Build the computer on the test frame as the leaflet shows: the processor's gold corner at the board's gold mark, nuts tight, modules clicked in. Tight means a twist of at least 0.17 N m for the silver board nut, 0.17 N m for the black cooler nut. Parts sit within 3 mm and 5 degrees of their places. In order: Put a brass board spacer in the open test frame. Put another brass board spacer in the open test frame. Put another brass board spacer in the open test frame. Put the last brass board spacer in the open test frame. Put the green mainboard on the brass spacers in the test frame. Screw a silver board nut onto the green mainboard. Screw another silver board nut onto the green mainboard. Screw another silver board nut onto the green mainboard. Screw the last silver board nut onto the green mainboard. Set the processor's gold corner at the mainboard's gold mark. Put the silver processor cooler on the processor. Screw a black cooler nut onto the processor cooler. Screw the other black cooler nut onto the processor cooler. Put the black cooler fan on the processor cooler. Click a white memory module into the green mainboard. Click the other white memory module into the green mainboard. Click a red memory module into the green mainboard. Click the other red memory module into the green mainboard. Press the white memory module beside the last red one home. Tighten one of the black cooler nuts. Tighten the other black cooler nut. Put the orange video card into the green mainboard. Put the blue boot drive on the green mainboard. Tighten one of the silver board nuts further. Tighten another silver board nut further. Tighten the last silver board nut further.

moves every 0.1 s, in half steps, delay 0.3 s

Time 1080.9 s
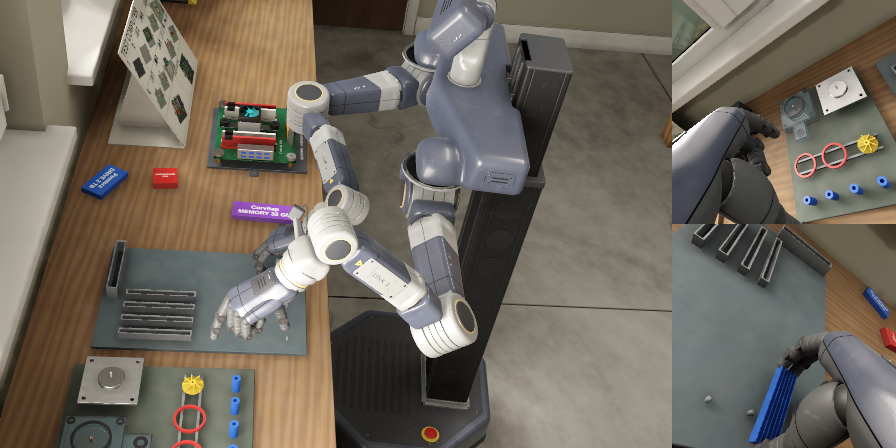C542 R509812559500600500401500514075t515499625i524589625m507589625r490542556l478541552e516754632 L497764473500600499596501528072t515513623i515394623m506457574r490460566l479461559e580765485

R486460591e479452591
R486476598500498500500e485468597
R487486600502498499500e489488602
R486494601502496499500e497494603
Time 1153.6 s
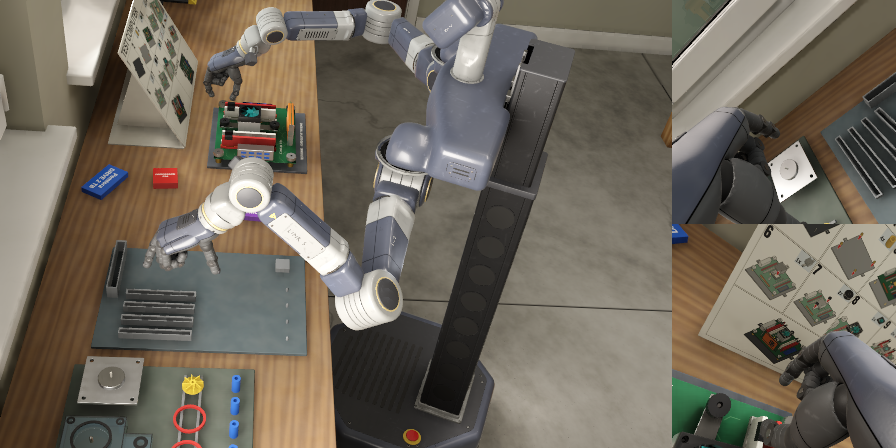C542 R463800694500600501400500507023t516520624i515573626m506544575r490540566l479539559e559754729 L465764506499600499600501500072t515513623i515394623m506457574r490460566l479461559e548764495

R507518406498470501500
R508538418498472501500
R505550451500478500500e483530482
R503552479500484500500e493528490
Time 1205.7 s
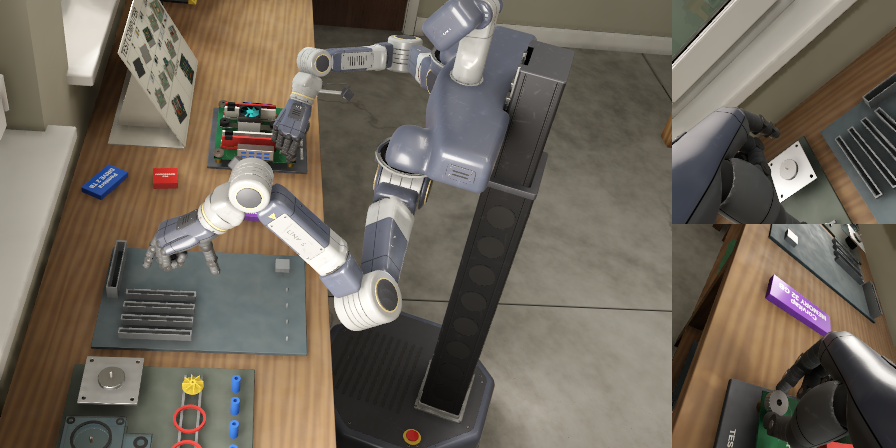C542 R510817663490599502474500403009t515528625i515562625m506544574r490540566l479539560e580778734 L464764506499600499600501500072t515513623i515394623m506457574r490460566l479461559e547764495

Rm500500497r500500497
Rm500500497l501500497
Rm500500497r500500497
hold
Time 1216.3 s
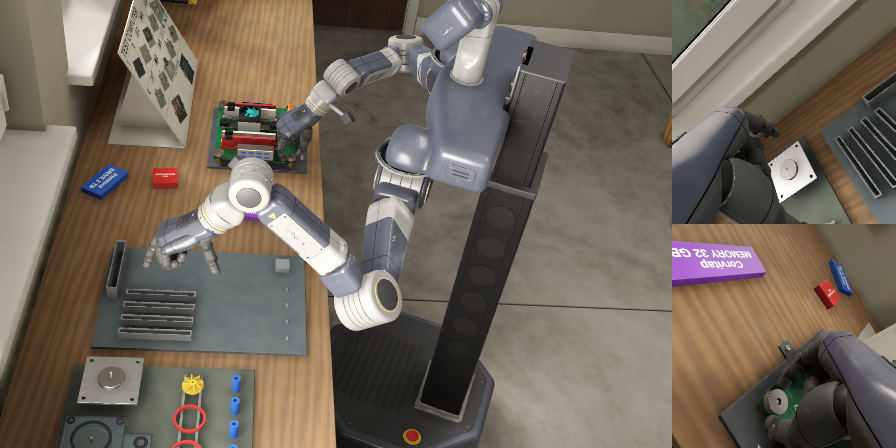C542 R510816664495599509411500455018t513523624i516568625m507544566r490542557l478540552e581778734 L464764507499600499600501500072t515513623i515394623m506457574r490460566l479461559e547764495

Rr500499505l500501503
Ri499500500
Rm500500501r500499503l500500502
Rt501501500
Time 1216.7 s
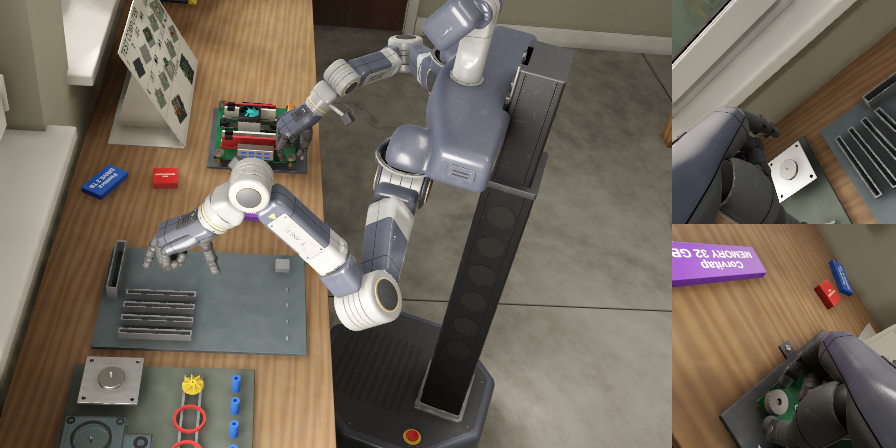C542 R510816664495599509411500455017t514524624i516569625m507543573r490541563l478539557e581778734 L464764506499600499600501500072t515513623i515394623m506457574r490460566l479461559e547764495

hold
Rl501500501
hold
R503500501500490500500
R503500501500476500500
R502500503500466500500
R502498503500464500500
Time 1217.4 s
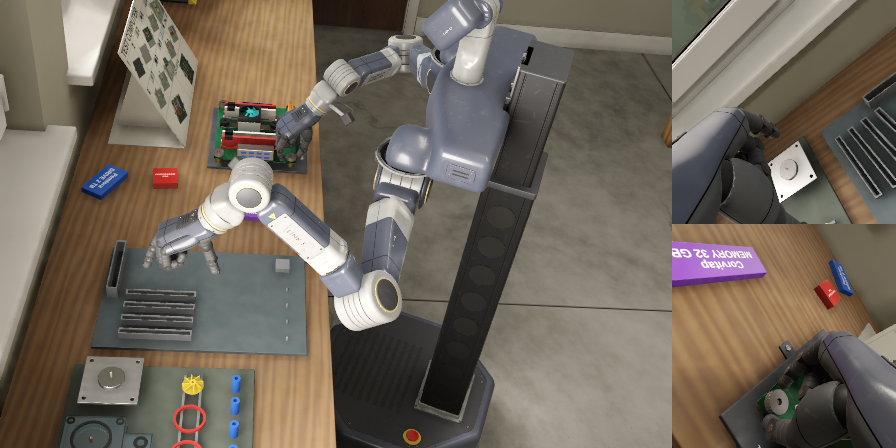C542 R510817664495599509411500454017t515524624i515569625m507543574r490540566l479539559e581778735 L464764506499600499600501500072t515513623i515394623m506457574r490460566l479461559e547764495

R503498501500464500500
R503498501498464501500
R504500502498464501500
R503500501500464500500e494490502
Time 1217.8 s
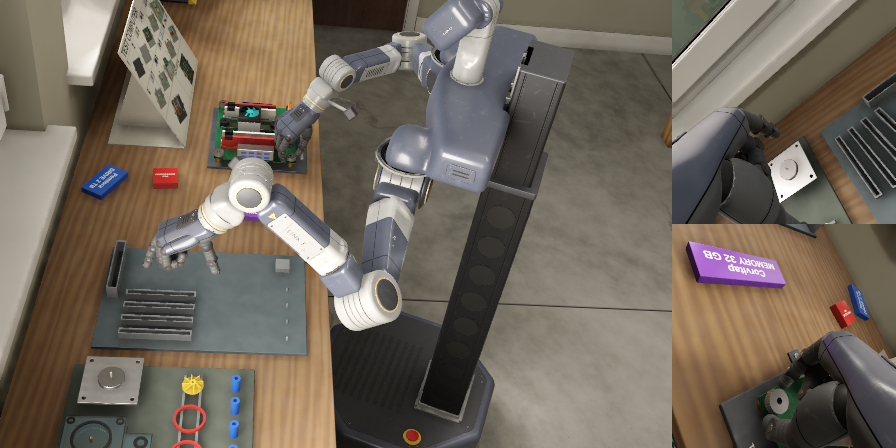C542 R510817664493599508426500433017t515524624i515569625m507543574r490540566l479540559e583775736 L465764507499600499600501500072t515513623i515394623m506457574r490460566l479461559e547764495

R501498502500464500500
R501498502498464501500
R503500501500464500500
R503500501501464502500
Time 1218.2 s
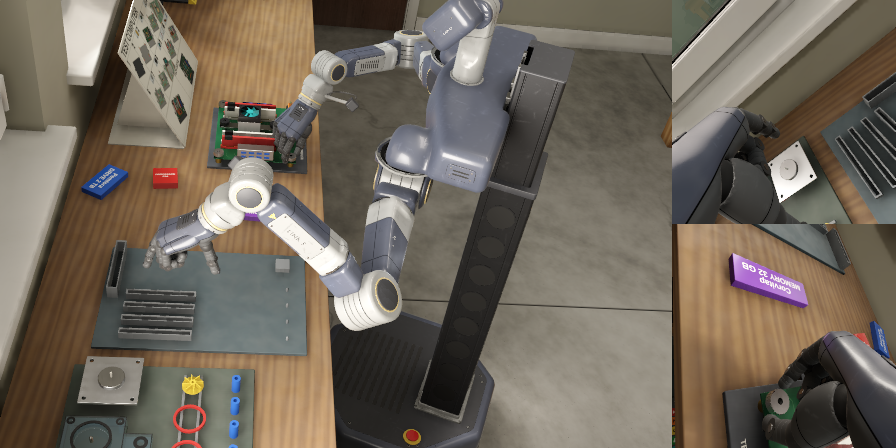C542 R510817664491599506447500415017t515524624i515569625m507543574r490540566l479540559e583774736 L465764507499600499600501500072t515513623i515394623m506457574r490460566l479461559e547764495

R503498501501474502500
R503500501500488500500
hold
hold
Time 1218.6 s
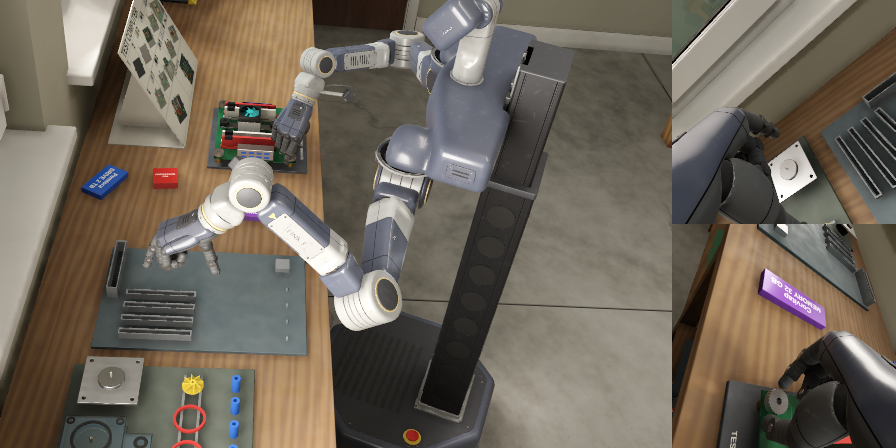C542 R510816664489599503472500404017t515524624i515569625m507543574r490540566l479540559e580775735 L464764506499600499600501500072t515513623i515394623m506457574r490460566l479461559e547764495

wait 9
Rt500505500i500495500
hold
Rt500505500i501494500
Rt500499500i501494500
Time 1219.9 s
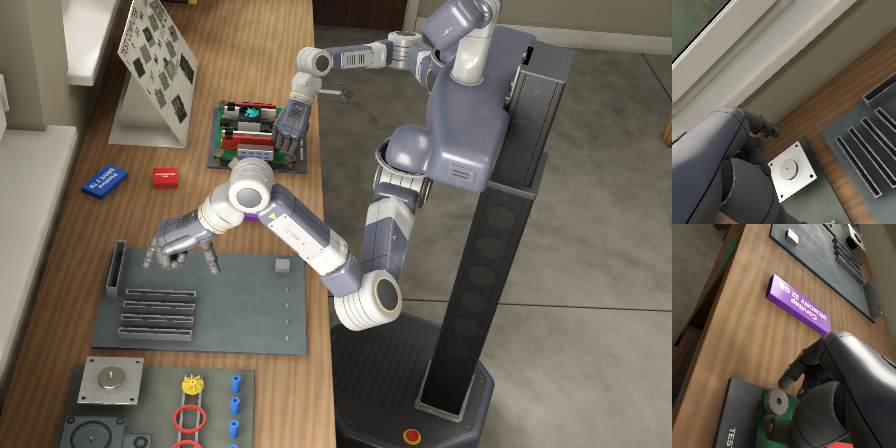C542 R510817664490599503474500403017t515525624i515569625m507543574r490540566l479540559e579776735 L464764506499600499600501500072t515513623i515394623m506457574r490460566l479461559e547764495

Rt500499500i501494500
Rt501512497i501489497r500500499
Rt503528490i504476490m500500497r500500497l500500498
R504500502t505540482i507466481
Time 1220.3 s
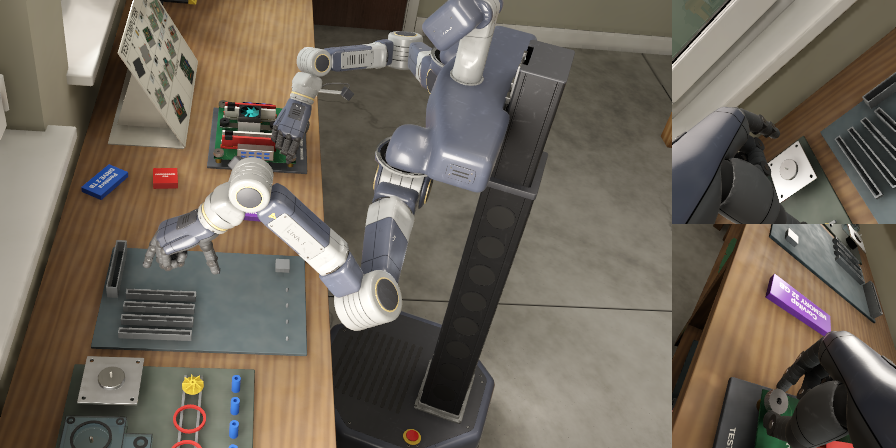C542 R510816664490599502474500403012t515527625i516564626m507543574r490540566l479540559e579776735 L465764507499600499600501500072t515513623i515394623m506457574r490460566l479461559e547764495

Rt505539482i507466481m500500497r500500497l501500497
Rt506539482i506465481m500500497r500500497
Rt508539482m500500497r500500497l501501498
Rm500500497r500500497l500500498
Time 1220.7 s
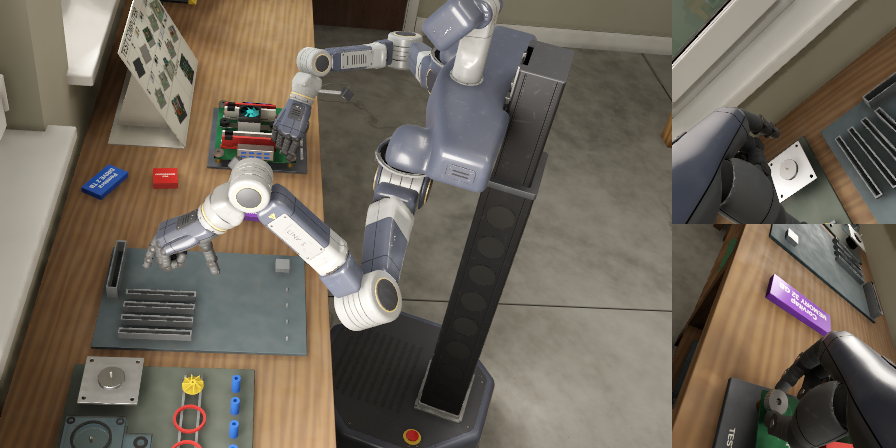C542 R510817664490599502474500403008t513530624i516561625m507543571r490540564l479540557e580776735 L464764506499600499600501500072t515513623i515394623m506457574r490460566l479461559e547764495

Rm500500497r500500497l500500498
hold
R501498502500504500500m500500497r500501497l500501498
R501498502500510500500
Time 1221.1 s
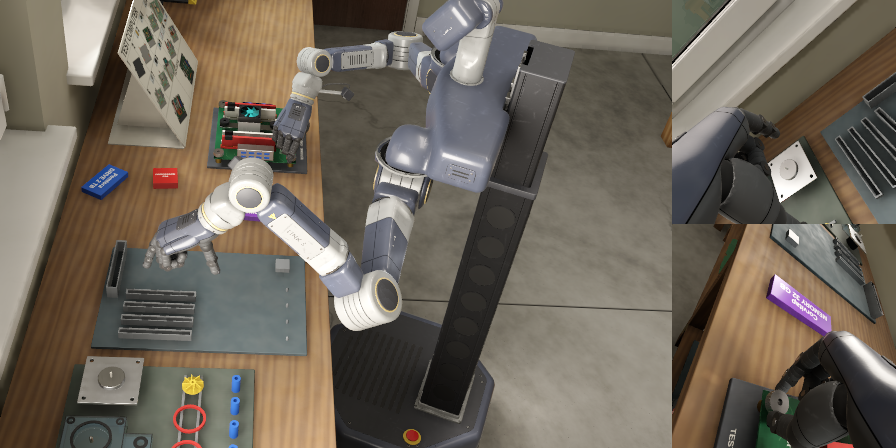C542 R510817663490599502474500403008t513530624i516561625m507543568r490540561l479540555e580776735 L464764506499600499600501500072t515513623i515394623m506457574r490460566l479461559e547764495

R501498502500516500500e509492506
R501498502500520500500t509539482m500501498r500501499l500501498
R501498502500520500500
R501498502500518500500t512539482r500501499
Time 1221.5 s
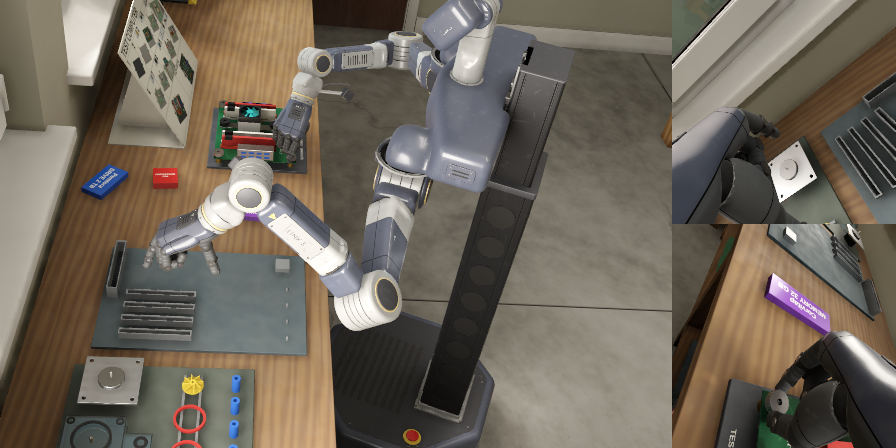C542 R510817663490599503470500405008t512530624i516561625m507543565r490541558l479541553e580775735 L465764506499600499600501500072t515513623i515394623m506457574r490460566l479461559e547764495

R504498499500516500500
R508498497
Ri507466482m500501499r499501499
hold
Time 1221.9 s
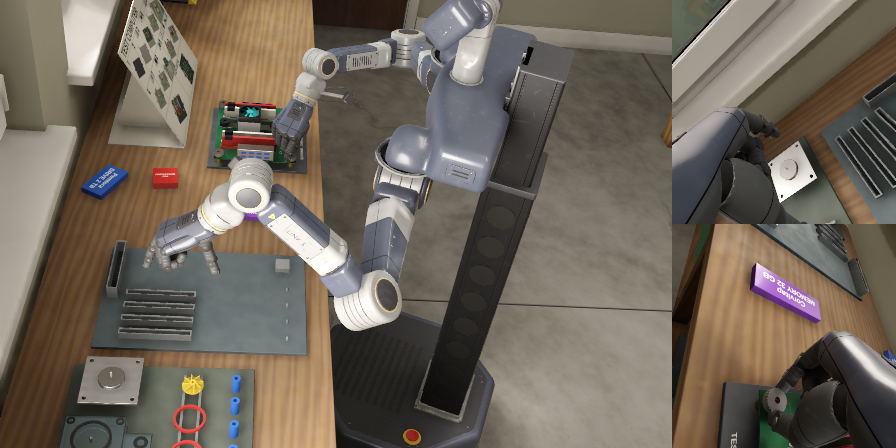C542 R509817664491599504457500410006t512531624i516561625m507544563r490542557l478542551e582774736 L464764507499600499600501500072t515513623i515394623m506457574r490460566l479461559e547764495

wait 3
Rt512537481r500501500
hold
R503498501500500500500
hold
hold
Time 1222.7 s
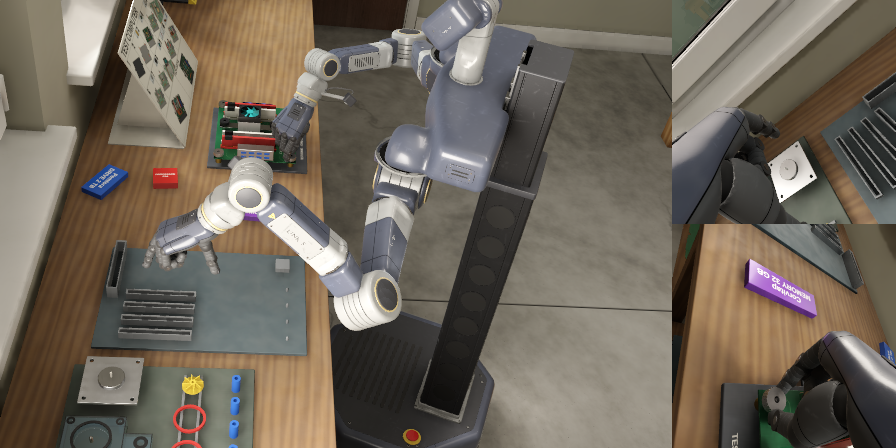C542 R509817664490599505454500411006t513532624i515561625m507545562r490543556l478542551e582774736 L464764507499600499600501500072t515513623i515394623m506457574r490460566l479461559e547764495

Rt510535483
Rt510532485i507469485
R509498496t505515495i503485495
R513498494t500500499i500501500
R513498494t500498500i500502500
Rt501498500i500502500
Rt502498500i500503500
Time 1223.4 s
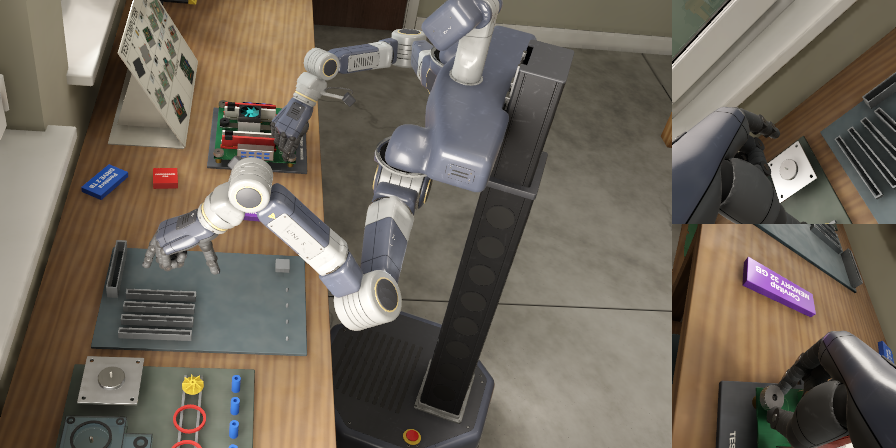C542 R509816664490599505454500411006t514532624i516562625m507545562r490543556l478542551e582774736 L464764507499600499600501500072t515513623i515394623m506457574r490460566l479461559e547764495

Rt503491500i500509500m500500502r500499502l500499501
Rt503490500i500511499m500499506r500500504l501498505
Ri500507500r500499504l500499504
Rt500497500i500502500m499500506r500497505l500499503
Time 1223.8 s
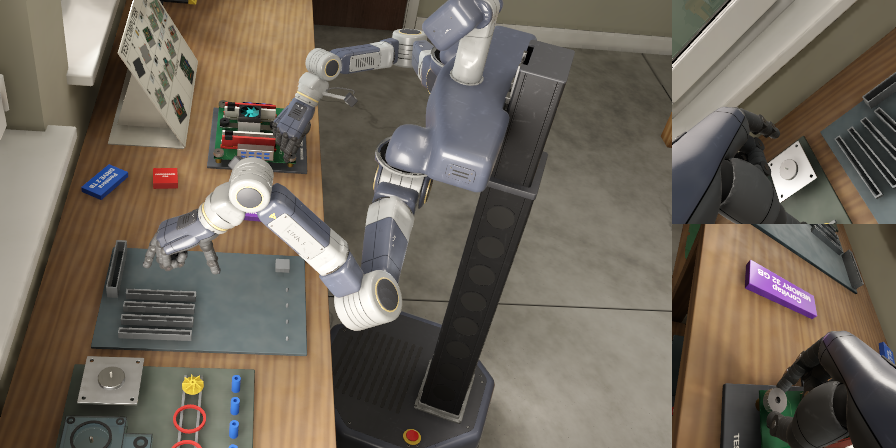C542 R510816664490599505454500411013t513528624i515566625m507545562r490543556l478542551e582774736 L465764506499600499600501500072t515513623i515394623m506457574r490460566l479461559e547764495

Rm499500506r500497504l501498503
R503498501r500499504l501498503
Rt500501501m500499504r500501503
R503496501r500500502l500500502
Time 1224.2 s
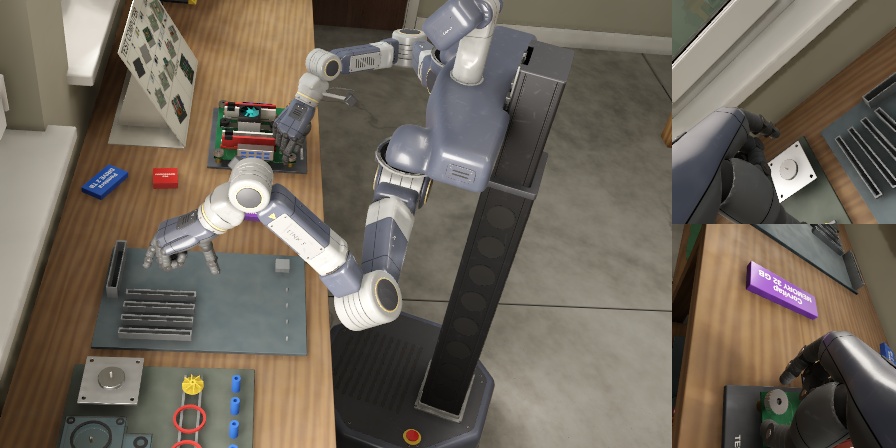C542 R510816664490599505454500411025t515519624i515574625m506544569r490541561l478540555e582774736 L464764506499600499600501500072t515513623i515394623m506457574r490460566l479461559e547764495

Rr500500502
R501494502
R501490502l501501501
R503486501
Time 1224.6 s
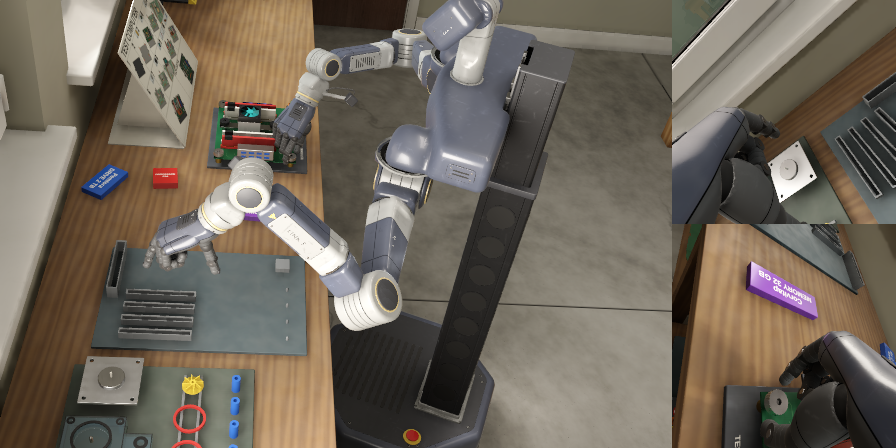C542 R510816664490599505454500411024t515520625i515574625m506543574r490540565l478538558e582774736 L465764506499600499600501500072t515513623i515394623m506457574r490460566l479461559e547764495

R503482501
R503486501
hold
hold
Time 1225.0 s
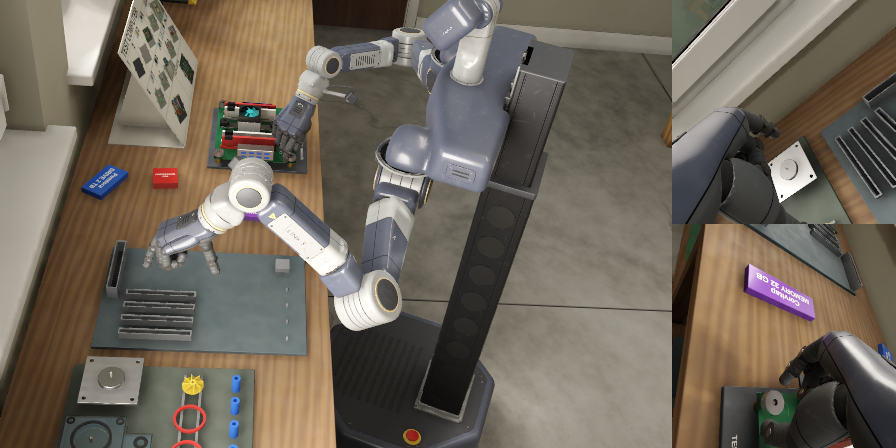C542 R510814664490599505454500411023t515520625i515574625m506543574r490540566l479539559e582773736 L464764506499600499600501500072t515513623i515394623m506457574r490460566l479461559e547764495

hold
hold
R501502502500486500500t500502500i500499500
R501506502500474500500t500505499i500497500
R501510502500474500500t501517496i501485497m500500498r500500498l500500498
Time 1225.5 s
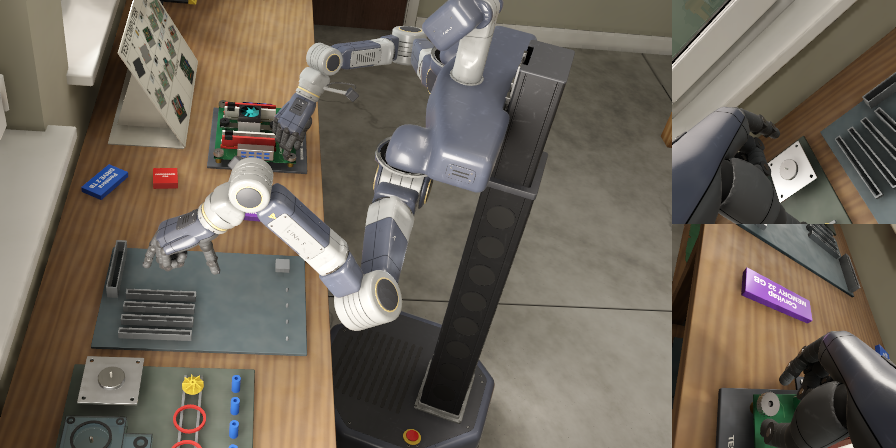C542 R510813664490599505454500411023t515520625i515574625m506543574r490540566l479539559e582773736 L464764506499600499600501500072t515513623i515394623m506457574r490460566l479461559e547764495

R501512502500476500500t500503500i500498500m500500501r500500499l499500500
R503512501500486500500t501514497i501486497m500500499r500500498l500500499
R503512501t499493502i499505502m500500501r500500501l500500501e496500498
R503510501t499493501i499504501
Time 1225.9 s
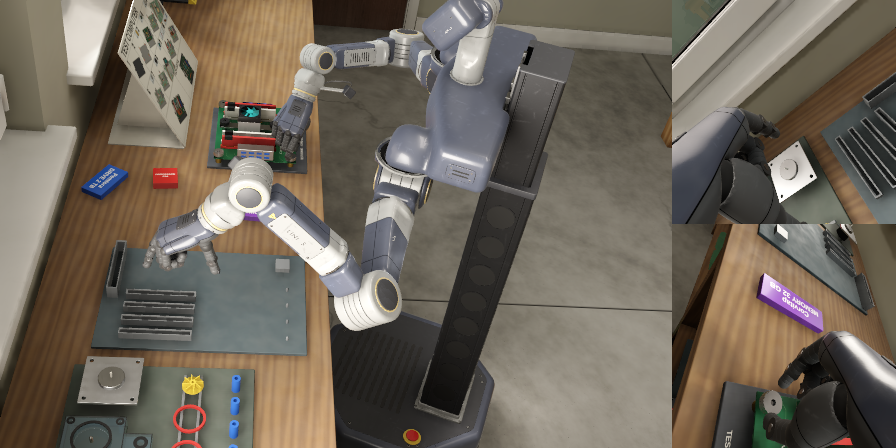C542 R510815664490599503472500404008t516531623i516564624m506543573r490540565l479539558e579775735 L464764506499600499600501500072t515513623i515394623m506457574r490460566l479461559e547764495

Rt500491501i499507501
hold
Rt501499500i500501500
Rt500501500
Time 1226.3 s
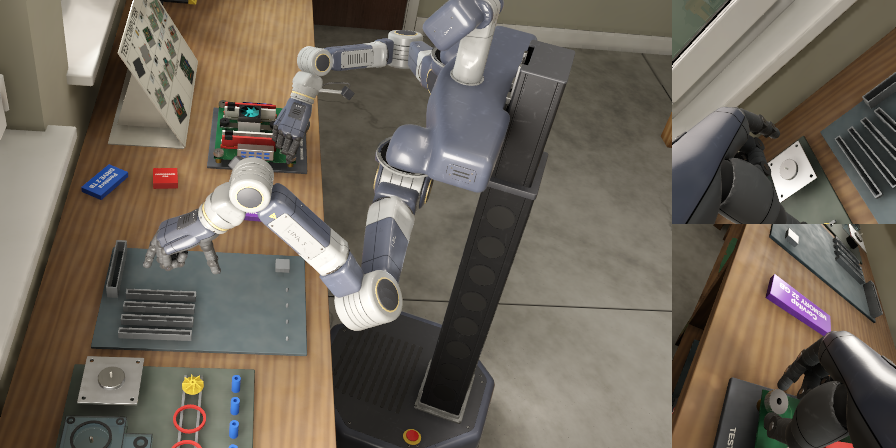C542 R510817664490599503474500403017t514524624i515569625m506543574r490540566l478539559e579775735 L465764506499600499600501500072t515513623i515394623m506457574r490460566l479461559e547764495

Rt500502500
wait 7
Rt500504500i500495500
hold
Rt500504500i500495500
Rt500504500i500495500
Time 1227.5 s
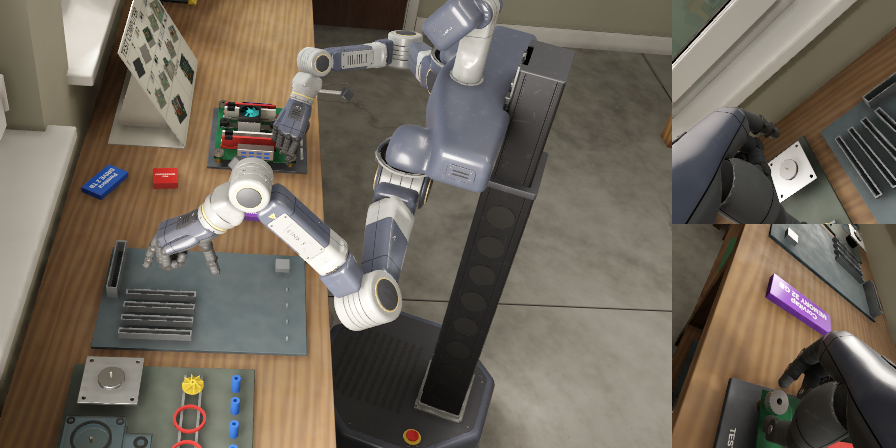C542 R510817664490599503474500404018t515524624i515570625m506543574r490540566l478539559e579775735 L464764506499600499600501500072t515513623i515394623m506457574r490460566l479461559e547764495

Rt500499500i500495500
Ri500495500
Rt501513497i502487496m500500499r500500499l501500499
R503500501t503527491i505475489m500500497r500500497l501500497
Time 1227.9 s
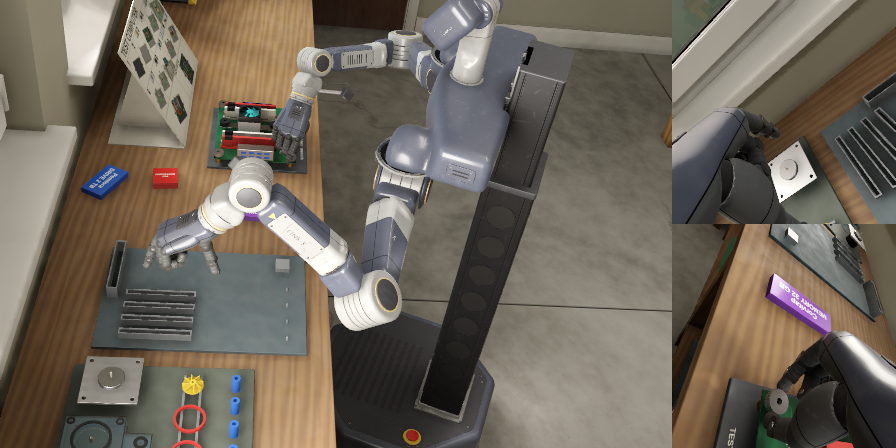C542 R510817664490599503474500404011t515527624i515565626m506543574r490540566l478539559e579775735 L465764507499600499600501500072t515513623i515394623m506457574r490460566l479461559e547764495

R503500501500508500500t504537484i507466482
R503498501500514500500m500500497r500500497
R502498499498516501500t506536484m500500497r500500497l501501498
R498498501499518503500m500500497l501501498
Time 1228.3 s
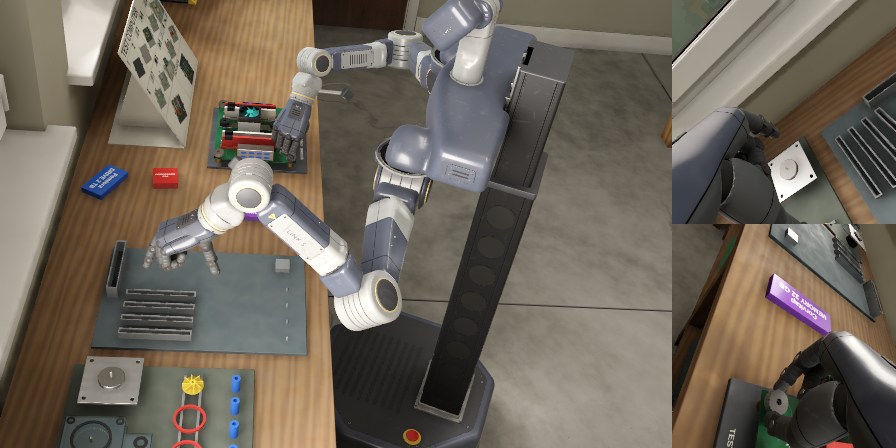C542 R510817664490599503471500404007t514529624i523559625m506543571r490540564l479539557e580775735 L464764506499600499600501500072t515513623i515394623m506457574r490460566l479461559e547764495

R495496503501520502500t505534485i505470484m500500497r500500497l500501498
R492496503500518500500m500500497r500500497l500500498
R493496504499512503500
R493496504m500500497r500501497l500501498
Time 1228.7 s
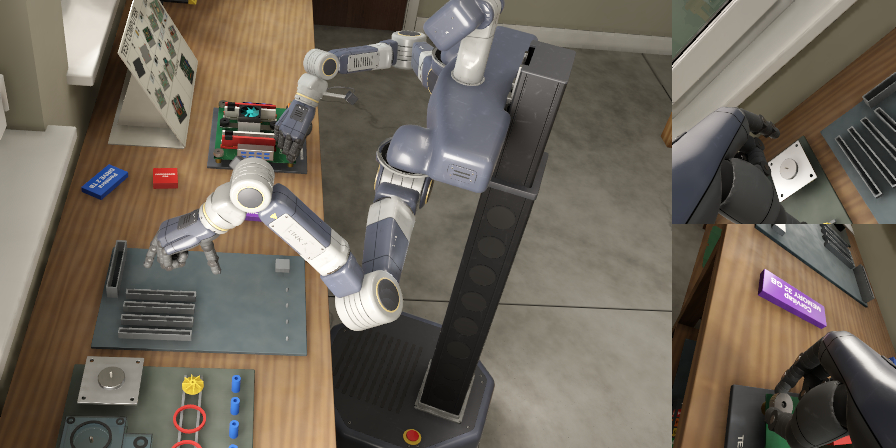C542 R511817663491600504459500409005t516531624i517559624m506543568r490540561l479540555e582775736 L465764506499600499600501500072t515513623i515394623m506457574r490460566l479461559e547764495

hold
hold
Rt505534484i505471485m500501498r500501499l500501499
hold
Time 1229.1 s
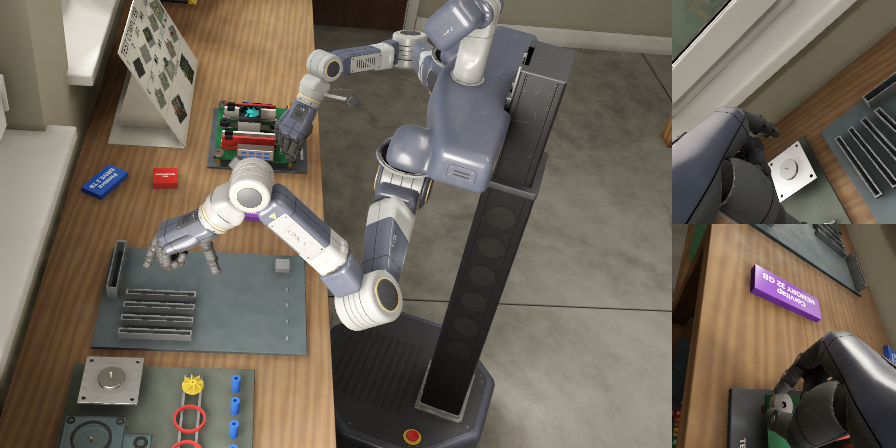C542 R511817663491600505455500411005t516531624i517558624m506544565r490541557l478541552e582775736 L465764506499600499600501500072t515513623i515394623m506457574r490460566l479461559e547764495

hold
R501500502500500500500r499501499l500500499
hold
R498498501
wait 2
R503500501500500500500
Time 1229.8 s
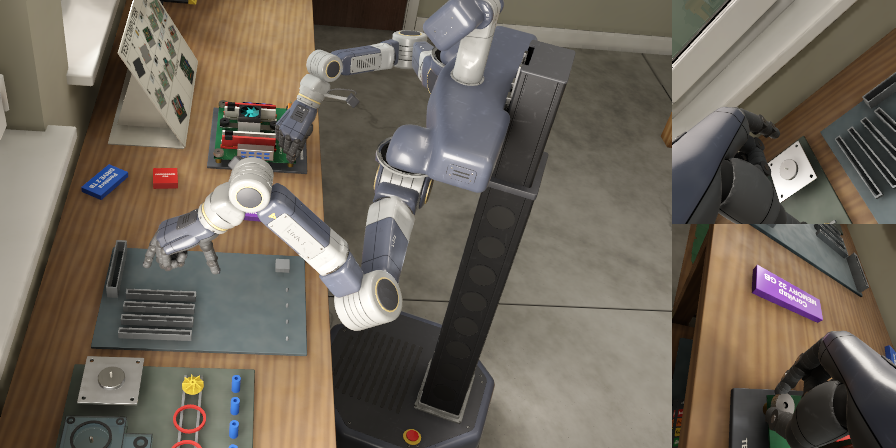C542 R512817663492600504456500410005t515531623i516558624m506545563r490542556l478542551e582775736 L464764507499600499600501500072t515513623i515394623m506457574r490460566l479461559e547764495

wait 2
R498498501
R503500501
hold
R497498507t499520490i505475486m500501500r500501500
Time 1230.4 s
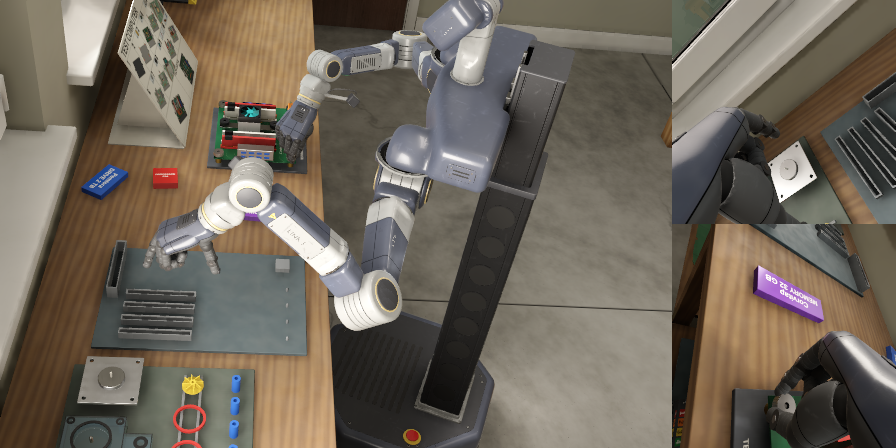C542 R512817663492600505456501410004t515532623i516558624m506544563r490542556l478542551e582775736 L465764507499600499600501500072t515513623i515394623m506457574r490460566l479461559e547764495

Rt499519490i505476486
R496498508t499518490i505477487
R489496509501502502500t498508495i503487493m500500502r500499502l500499501
R483494511501504504500t495488502i499507501m500499504r500500504l501498505
R484494513t494474504i497522504m500497509r500498507l500499506
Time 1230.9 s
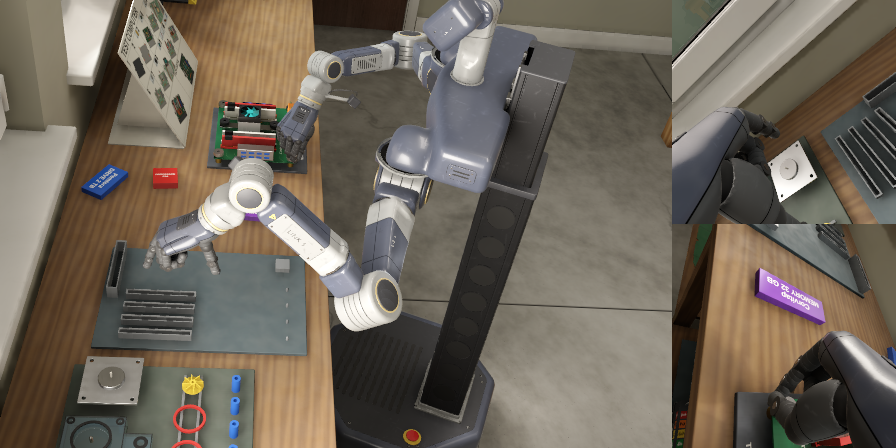C542 R513817662492600504456500410000t521545619i517552623m506545563r490543556l478542551e583776736 L465764506499600499600501500072t515513623i515394623m506457574r490460566l479461559e547764495

Rt491471504i496524504m500498509r500499504l501498507
Rt488469504i497517502m500500507r500499503
Rt489480501r500500502
Rt498498501i499500500
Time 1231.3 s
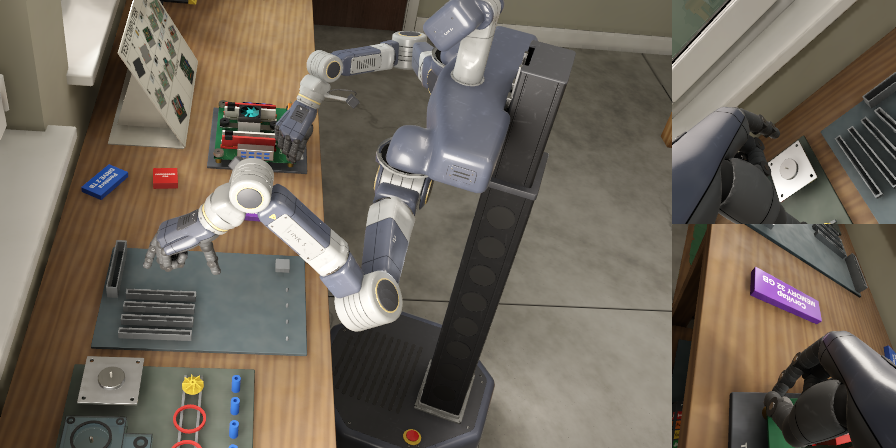C542 R511816662491600504455500411002t524537620i517565625m507543569r490542561l478540556e582775736 L465764506499600499600501500072t515513623i515394623m506457574r490460566l479461559e547764495

Rt501505501r500500502l500500501
Rt503508501i500498500
Rt502505500
R501496502t501503500i500499499r500499501
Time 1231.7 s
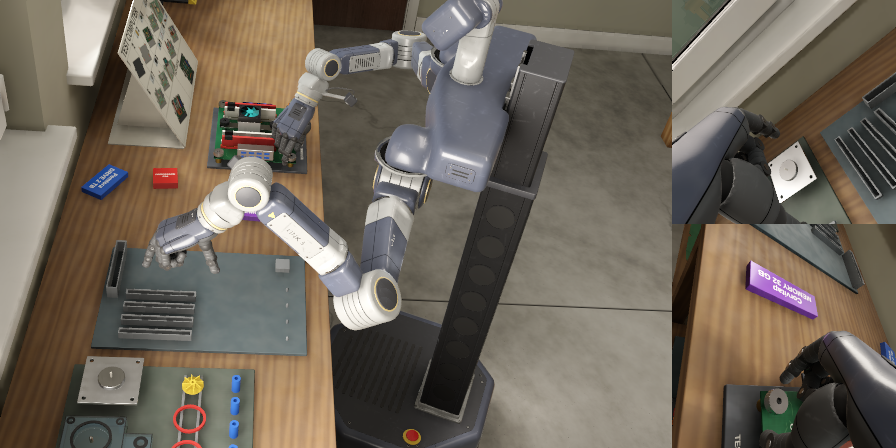C542 R510816664491599505454500411032t513512624i515576626m507544574r490541564l479539559e582775736 L464764507499600499600501500072t515513623i515394623m506457574r490460566l479461559e547764495

R501494502
R503492501i500499499r500499501
R503490501t500501500
R503486501
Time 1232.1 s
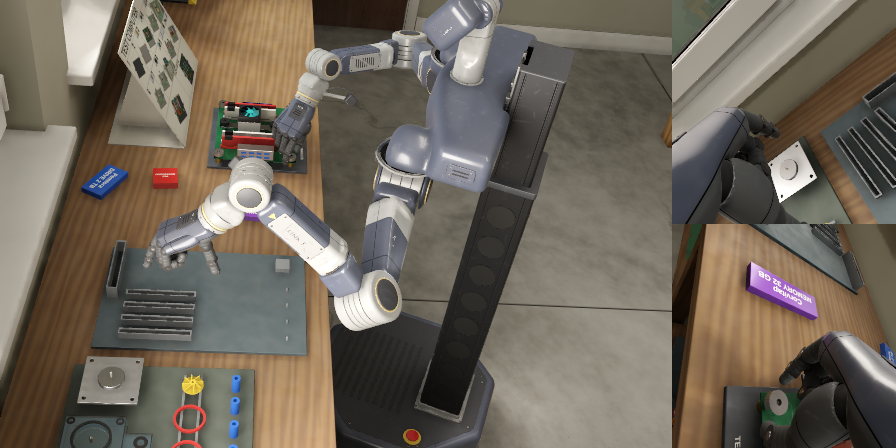C542 R510816664491599505454500411025t515519624i515574626m507544574r490541565l478539560e582775736 L464764507499600499600501500072t515513623i515394623m506457574r490460566l479461559e547764495

R503484501
R503488501
hold
hold
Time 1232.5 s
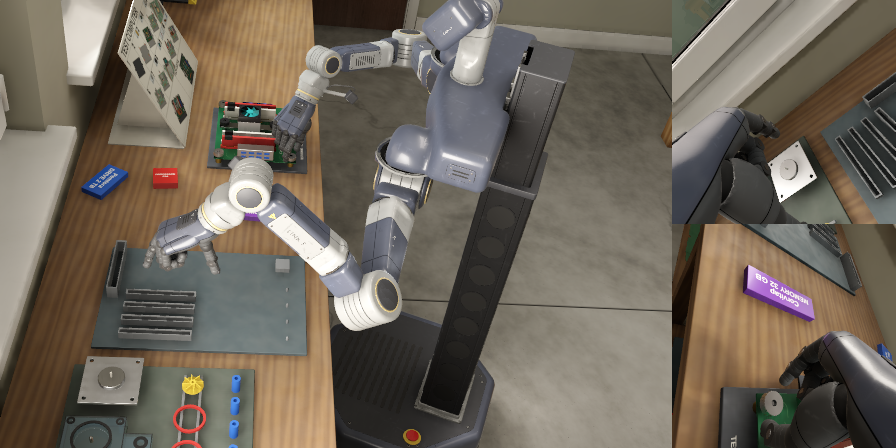C542 R510813663491599505454500411024t515520624i515573625m507544574r490540566l478539560e582774736 L465764506499600499600501500072t515513623i515394623m506457574r490460566l479461559e547764495

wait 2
R501500502500502500500
R499502503497512495500t500502500i500498500
R499506503493522490500t501514497i502487497m500500498r500500498l501501498
R499508503492526488500t500502500i500498500m500500501r500501500l501500500
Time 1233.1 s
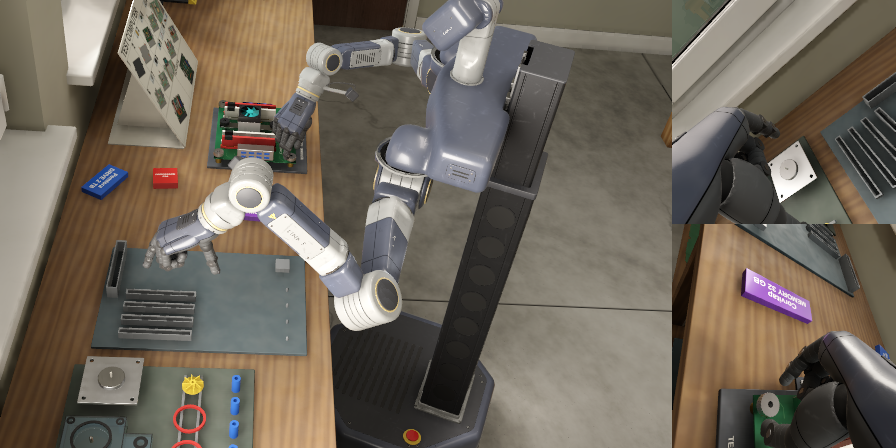C542 R510812663491599505454500411023t515520624i515573625m507544574r490540566l478539560e582774736 L465764506499600499600501500072t515513623i515394623m506457574r490460566l479461559e547764495

R498510501493524490500t501515497i501486497m500500499r500500499l501501499e501498502
R500514500497516495500t499496502i498505502m500500501r500500501l500500501
R503514501t501508499i501492499m500500499r500500499l500500499
R503508501500500500500t499492502i499508502m500500501r500500501l500500501
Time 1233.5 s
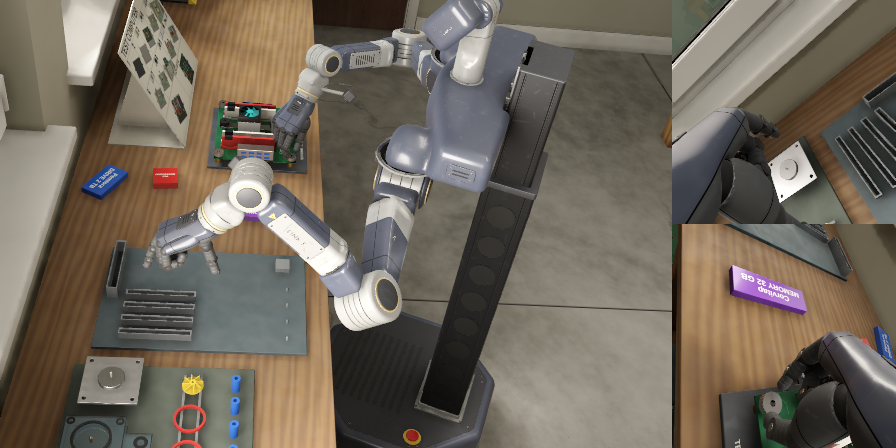C542 R510814664498600501440500420013t516527623i516567624m507544573r490540565l479539559e582774736 L464764506499600499600501500072t515513623i515394623m506457574r490460566l479461559e547764495

Rt500494501
Rt499492501i499507501
Rt500497500i500502500
R503500501t500501500
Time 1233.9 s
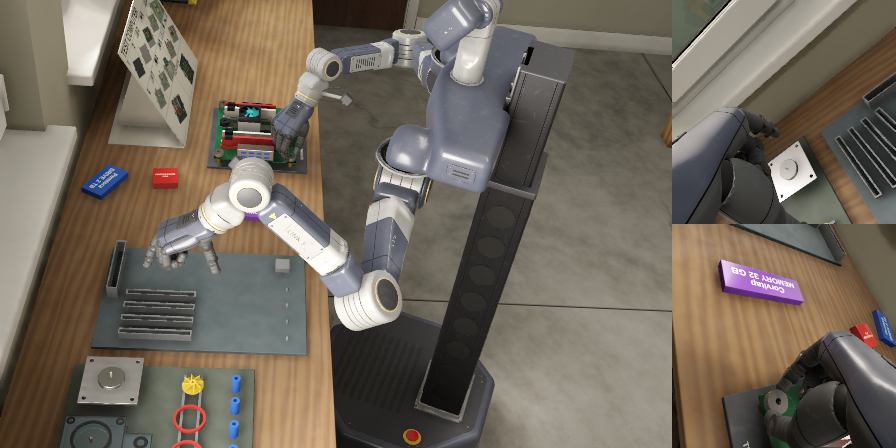C542 R510816664500600500437500423013t515527624i516566625m507544573r490540565l479539559e582775736 L465764507499600499600501500072t515513623i515394623m506457574r490460566l479461559e547764495

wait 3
Rt500504500i499497500
Rt500506500i500496500
Rt500506500i500495500
Rt500505500i500495500
